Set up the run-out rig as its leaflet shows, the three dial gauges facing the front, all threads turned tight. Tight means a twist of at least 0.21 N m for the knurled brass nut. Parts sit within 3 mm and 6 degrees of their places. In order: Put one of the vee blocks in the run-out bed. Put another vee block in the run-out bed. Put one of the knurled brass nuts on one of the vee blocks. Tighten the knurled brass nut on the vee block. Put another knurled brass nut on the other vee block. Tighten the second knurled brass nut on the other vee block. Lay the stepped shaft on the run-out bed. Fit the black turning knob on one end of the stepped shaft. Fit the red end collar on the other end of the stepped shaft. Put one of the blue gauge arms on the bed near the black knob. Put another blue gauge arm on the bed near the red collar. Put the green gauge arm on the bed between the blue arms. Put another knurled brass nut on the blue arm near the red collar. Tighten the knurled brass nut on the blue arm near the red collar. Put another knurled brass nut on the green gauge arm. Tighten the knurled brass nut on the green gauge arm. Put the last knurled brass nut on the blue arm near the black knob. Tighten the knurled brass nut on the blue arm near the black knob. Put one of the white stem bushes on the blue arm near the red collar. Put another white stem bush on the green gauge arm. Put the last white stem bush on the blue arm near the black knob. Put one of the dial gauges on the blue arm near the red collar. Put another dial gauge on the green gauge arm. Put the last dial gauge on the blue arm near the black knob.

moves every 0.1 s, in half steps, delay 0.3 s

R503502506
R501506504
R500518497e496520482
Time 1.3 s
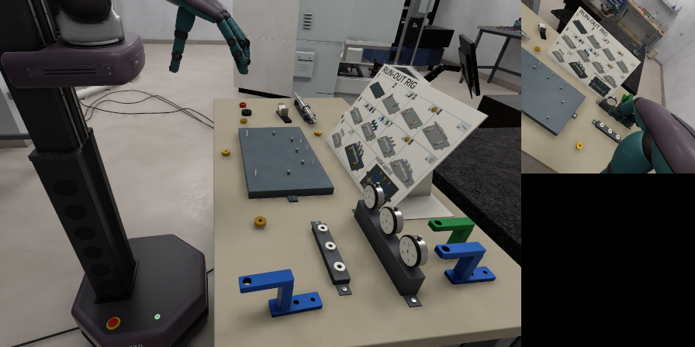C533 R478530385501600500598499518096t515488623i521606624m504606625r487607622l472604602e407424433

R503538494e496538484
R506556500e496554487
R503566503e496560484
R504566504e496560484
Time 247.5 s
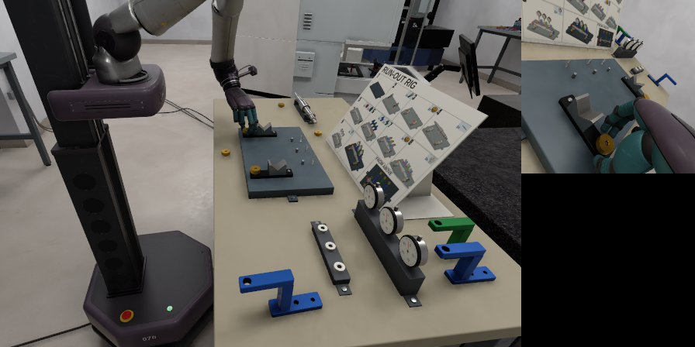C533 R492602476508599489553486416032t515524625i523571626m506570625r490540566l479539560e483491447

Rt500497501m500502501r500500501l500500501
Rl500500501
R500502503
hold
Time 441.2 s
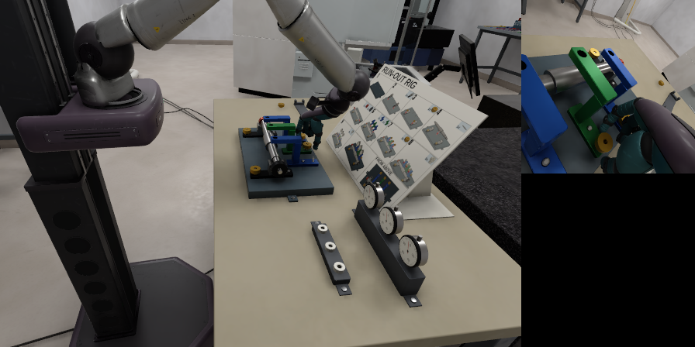C533 R539601451500600499446500584013t501528624i528567625m507544577r490541568l479539562e492492409

Rt515510499i492486496
hold
Rt514510498i493487495
Rt513512496i493486494
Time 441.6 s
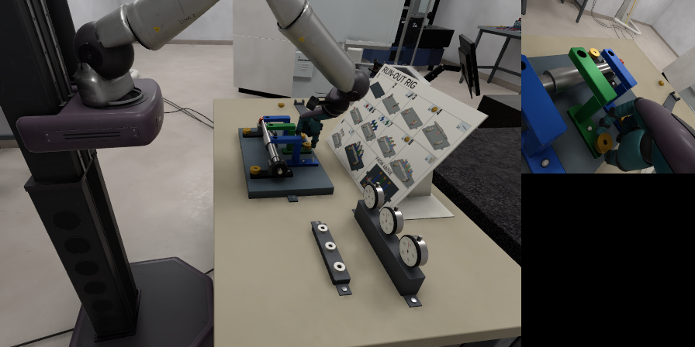C533 R539601451500600499446500584000t502537624i530560625m507544577r490541568l479539562e492492409

Rt514513495i493485493
Rt513514494i493485493
Rt513516494i494484494
hold
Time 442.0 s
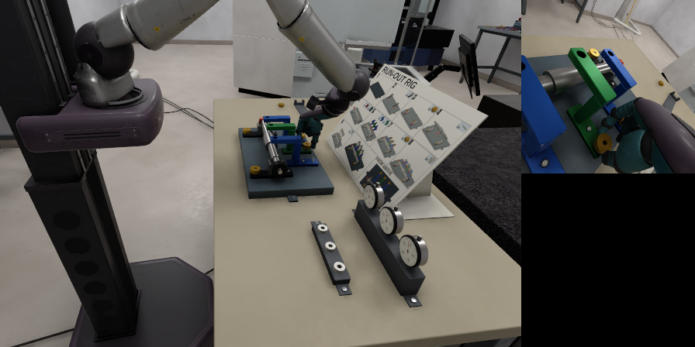C533 R539601451500600499446500584007t507532625i525564625m507544577r490541568l479539562e492492409

Rt510518493i498482494
Rt502499500i497500500
Rt500496500i498503500
Rt500495500i500505500
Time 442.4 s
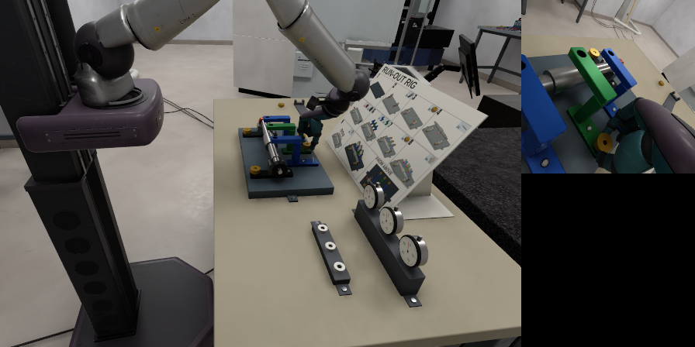C533 R539601451500600499446500584010t514530625i517566625m507544577r490541568l479539562e492493409

Rt497496499i503503499
Rt491499500i509500500
Rt485504500i513496500
Rt485508500i514493500
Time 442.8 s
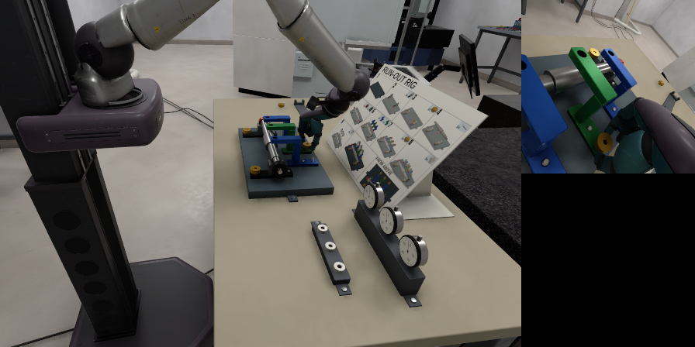C533 R539601451500600499446500584016t515526624i515570625m507544577r490541568l479539562e492492409

Rt492509499i508492499
Rt503513499i499488498
Rt511516498i492484496
Rt513516497i491483494
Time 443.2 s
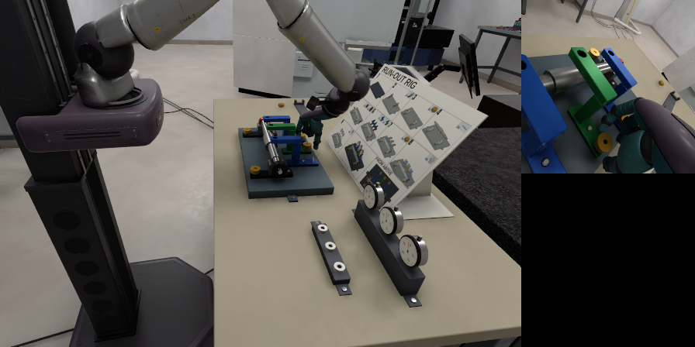C533 R539601451500600499446500584010t499529624i530565625m507544577r490541568l479539562e492492409

Rt514509499i493487496
Rt514509498
Rt514510498i493487495
Rt514512496i493486494
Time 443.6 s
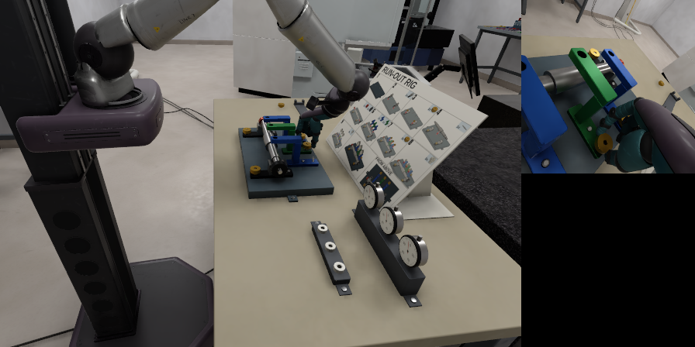C533 R539601451500600499446500584001t502536624i528561625m507544577r490541568l479539562e492492409

Rt514513495i493485493
Rt513515494i494484493
Rt512516494i495483494
Rt510518494i496483494
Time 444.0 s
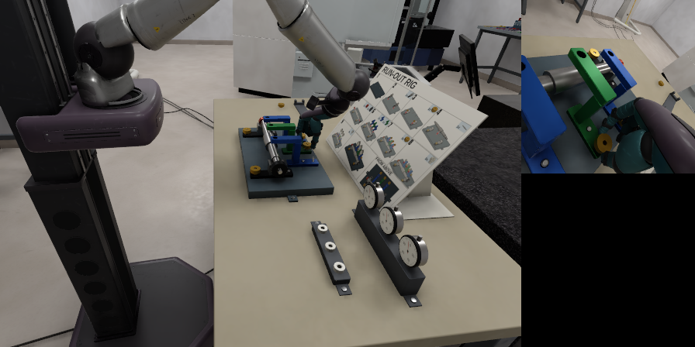C533 R539601451500600499446500584007t507532625i525564626m507544577r490541568l479539562e492492409

Rt509519494
Rt501497500i497502500
Rt500495500i499505500
Rt497495500i501504500
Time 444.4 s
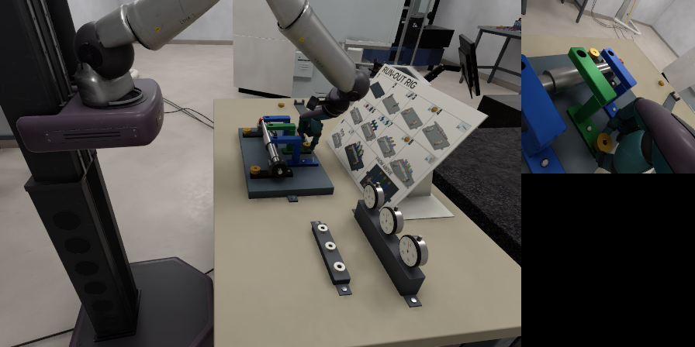C533 R539601451500600499446500584010t514530624i516566625m507544577r490541568l479539562e492492409

Rt493497500i507502500
Rt487502500i512497500
Rt485506500i515494500
Rt489509499i511492499
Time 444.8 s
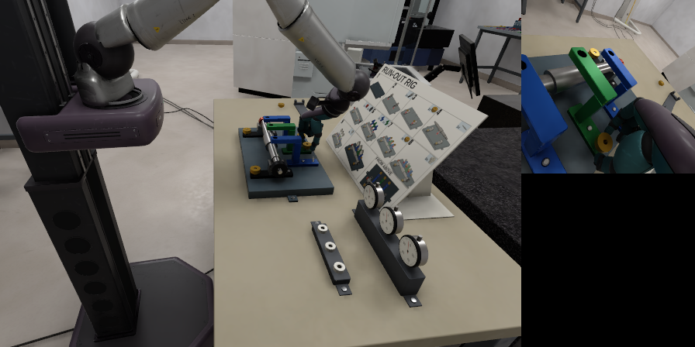C533 R539601451500600499446500584017t514525624i515570625m507544577r490541568l479539562e492492409

Rt498511499i502490498
Rt508515499i494486497
Rt513517498i491483495
Rt515510499i493487496
